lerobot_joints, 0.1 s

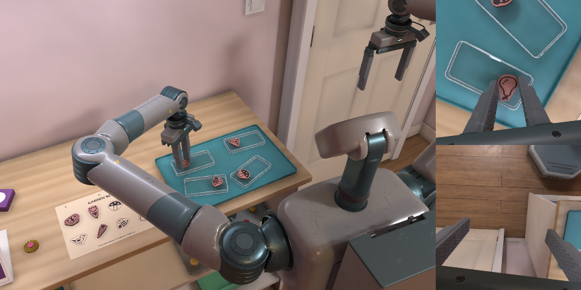R joints -8 134 23 108 135 -86 29, 455 -396 316, 0 0 -100, 0 100 0, 128. L joints 99 39 -101 98 -80 84 -84, 615 208 35, -5 -4 -100, -62 78 0, 33. Torso joints 579. Base. Camera -389 473 1073, 68 -27 -68, -37 -93 0
{"right_j1.pos": -8.1, "right_j2.pos": 134.4, "right_j3.pos": 23.2, "right_j4.pos": 107.5, "right_j5.pos": 135.0, "right_j6.pos": -85.9, "right_j7.pos": 28.7, "right_grip.pos": 100, "left_j1.pos": 99.4, "left_j2.pos": 39.3, "left_j3.pos": -100.8, "left_j4.pos": 98.1, "left_j5.pos": -79.7, "left_j6.pos": 83.6, "left_j7.pos": -84.1, "left_grip.pos": 26, "t1.pos": 579.3, "forward.pos": 0.0, "left.pos": 0.0, "turn_left.pos": 0.0}

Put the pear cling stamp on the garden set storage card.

{"right_j1.pos": -8.1, "right_j2.pos": 134.4, "right_j3.pos": 23.1, "right_j4.pos": 107.5, "right_j5.pos": 135.0, "right_j6.pos": -85.9, "right_j7.pos": 28.7, "right_grip.pos": 100, "left_j1.pos": 98.0, "left_j2.pos": 39.4, "left_j3.pos": -98.7, "left_j4.pos": 91.9, "left_j5.pos": -72.7, "left_j6.pos": 86.0, "left_j7.pos": -90.4, "left_grip.pos": 18, "t1.pos": 579.4, "forward.pos": 0.0, "left.pos": 0.0, "turn_left.pos": 0.0}
